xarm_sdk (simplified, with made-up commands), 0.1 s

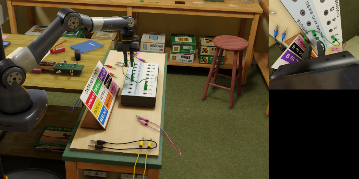R 554 373 176, 10 -24 -96, 98 -17 14, 21. Base. Camera 772 -1329 998, -9 86 -49, 99 12 2
arm.set_servo_cartesian([554.0, 373.3, 176.4, 171.6, 12.8, 78.5])
arm.set_gripper_position(164)
base.move(0.0, 0.0, 0.0)

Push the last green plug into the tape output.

arm.set_servo_cartesian([562.1, 363.0, 168.8, 176.3, 4.5, 69.7])
